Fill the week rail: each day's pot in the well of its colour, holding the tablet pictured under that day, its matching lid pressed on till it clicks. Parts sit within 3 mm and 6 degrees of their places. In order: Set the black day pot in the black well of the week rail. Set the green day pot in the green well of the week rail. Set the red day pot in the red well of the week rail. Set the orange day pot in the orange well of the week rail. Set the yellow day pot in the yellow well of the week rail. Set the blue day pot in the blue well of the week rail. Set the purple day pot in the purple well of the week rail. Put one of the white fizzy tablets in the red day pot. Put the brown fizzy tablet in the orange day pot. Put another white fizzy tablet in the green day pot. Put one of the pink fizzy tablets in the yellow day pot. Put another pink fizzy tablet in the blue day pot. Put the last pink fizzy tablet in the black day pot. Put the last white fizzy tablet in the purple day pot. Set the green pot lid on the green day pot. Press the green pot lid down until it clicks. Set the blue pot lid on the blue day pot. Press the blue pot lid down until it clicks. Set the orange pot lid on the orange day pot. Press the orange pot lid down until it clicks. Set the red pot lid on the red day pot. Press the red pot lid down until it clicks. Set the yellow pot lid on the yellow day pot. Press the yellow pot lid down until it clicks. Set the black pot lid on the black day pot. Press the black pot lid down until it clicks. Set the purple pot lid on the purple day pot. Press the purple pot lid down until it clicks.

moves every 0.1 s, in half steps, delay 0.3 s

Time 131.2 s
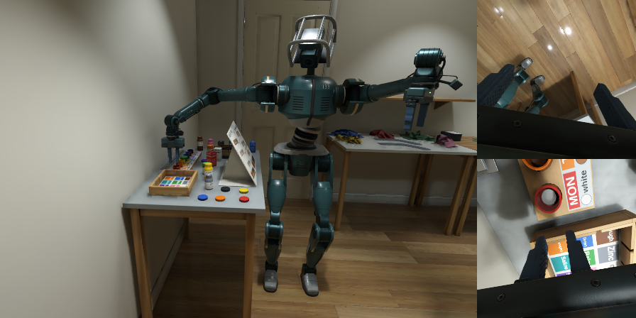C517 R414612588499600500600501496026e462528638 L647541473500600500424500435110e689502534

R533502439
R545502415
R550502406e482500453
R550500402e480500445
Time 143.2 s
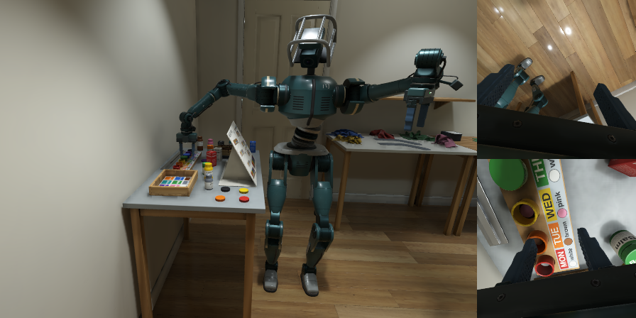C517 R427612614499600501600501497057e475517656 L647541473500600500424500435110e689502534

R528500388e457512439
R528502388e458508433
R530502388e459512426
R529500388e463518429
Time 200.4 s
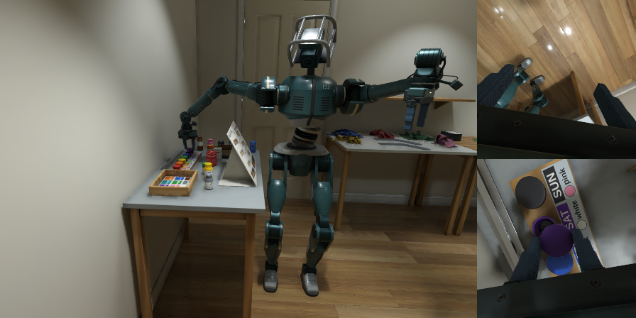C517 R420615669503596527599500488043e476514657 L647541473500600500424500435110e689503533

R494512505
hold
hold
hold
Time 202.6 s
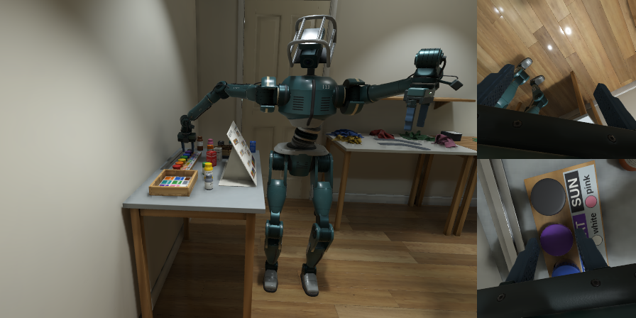C517 R417619673501596528600500497050e476519657 L647541473500600500424500435110e689502533

R499502489463500502500
R501500493477498503500
R501500497
hold
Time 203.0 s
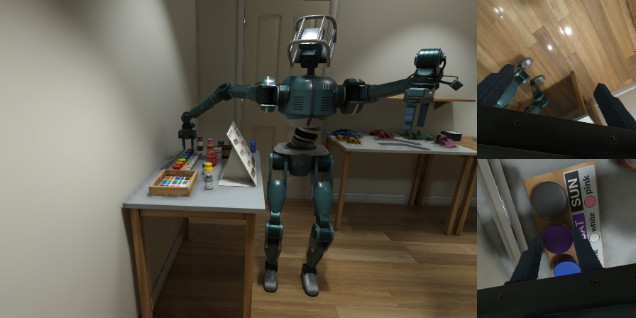C517 R417618673500600507600500497033e482526663 L647541473500600500424500435110e689503533

hold
hold
hold
R500508500
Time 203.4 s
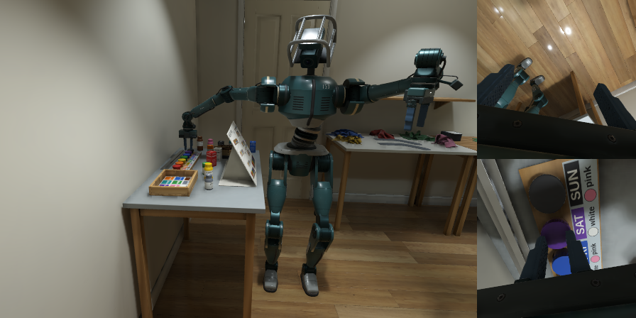C517 R417618672500600500600500497026e483527663 L647541473500600500424500435110e689502533

R499518498
R499524498
R500522500
R501522502
R501528502499502498500
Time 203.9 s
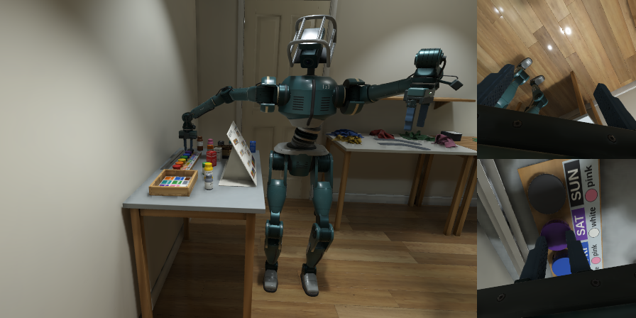C517 R417620672500600500600500497026e482529663 L647541473500600500424500435110e689502533

R498528501
hold
hold
R500492500
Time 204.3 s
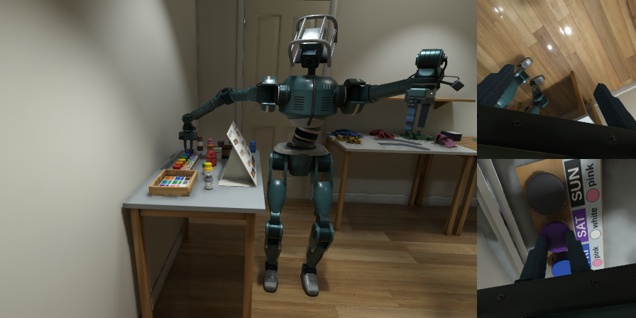C517 R417621672500600500600500497026e481530662 L648541473500600500424500435110e689502533

R501456497500498500540
R501416484500500500540
R509394464500500500540
R510400439500500500540
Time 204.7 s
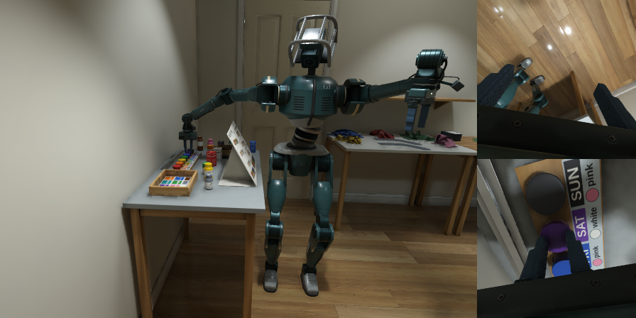C517 R417620672500600500600500497026e482526663 L647541473500600500424500435110e689503533

R512418425500500500540e508408489
R511434423500500500533e496408473
R511448437e495426471
R507470461e498460483
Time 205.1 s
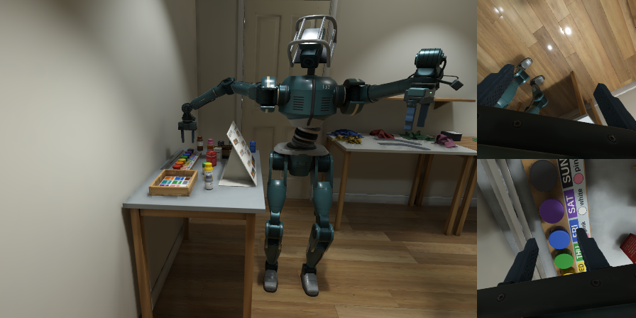C517 R419600663500600500600500497062e485508664 L648541473500600500424500435110e689502533

hold
hold
hold
hold
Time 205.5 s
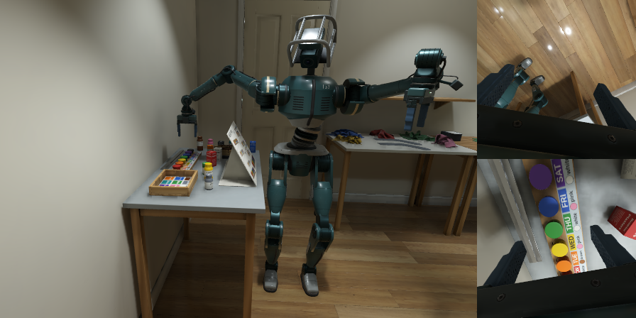C517 R420591652500600501600500497090e485497660 L647541473500600500424500435110e689502533

hold
R500500500
hold
hold
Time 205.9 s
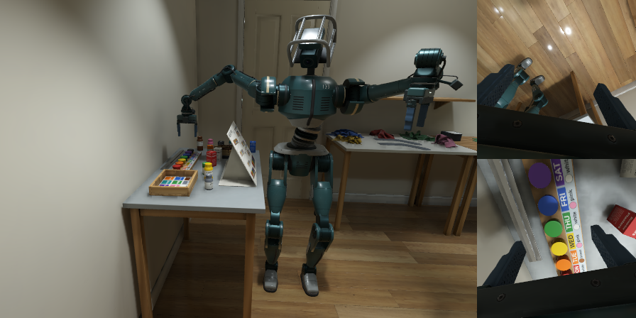C517 R420591652500600500600500497090e485498660 L647541473500600500424500435110e689502533

hold
hold
hold
hold
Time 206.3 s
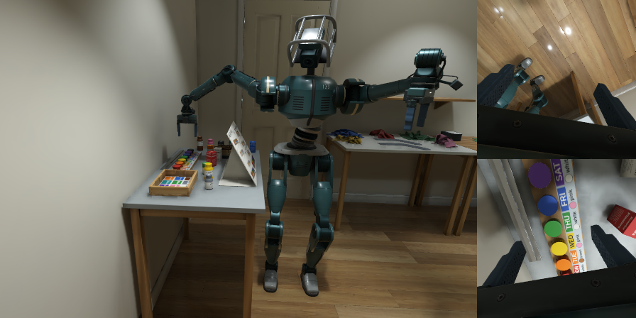C517 R420591652500600500600500497090e485498660 L647541473500600500424500435110e689502533

hold
hold
hold
hold
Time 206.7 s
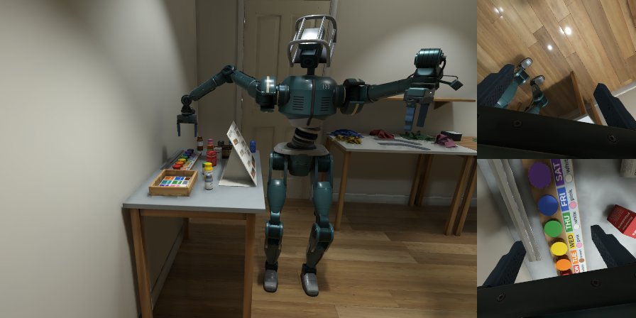C517 R420591652500600500600500497090e485498660 L647541473500600500424500435110e689502533

done
